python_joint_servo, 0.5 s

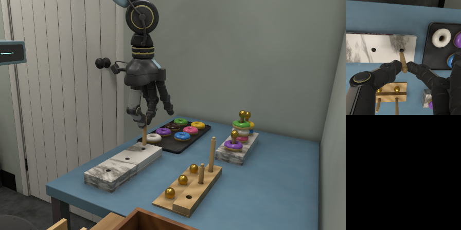R joints 14 44 25 105 -22 35 -57, 718 75 124, 1 8 -100, 18 98 8, 5, tips 0 -14 175, 30 103 173, 0 15 177, -30 103 173. Torso joints 594. Camera 1001 -638 367, -26 92 -28, 96 28 5
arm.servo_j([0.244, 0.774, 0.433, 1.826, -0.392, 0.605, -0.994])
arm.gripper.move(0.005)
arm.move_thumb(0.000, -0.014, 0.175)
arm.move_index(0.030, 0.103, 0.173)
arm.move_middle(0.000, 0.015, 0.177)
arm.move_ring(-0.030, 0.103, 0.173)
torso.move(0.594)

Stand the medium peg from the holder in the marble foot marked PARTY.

arm.servo_j([0.251, 0.797, 0.435, 1.829, -0.390, 0.588, -1.001])
arm.gripper.move(0.000)
arm.move_thumb(0.000, 0.010, 0.163)
arm.move_index(0.030, 0.109, 0.169)
arm.move_middle(0.000, -0.022, 0.156)
arm.move_ring(-0.030, 0.109, 0.169)
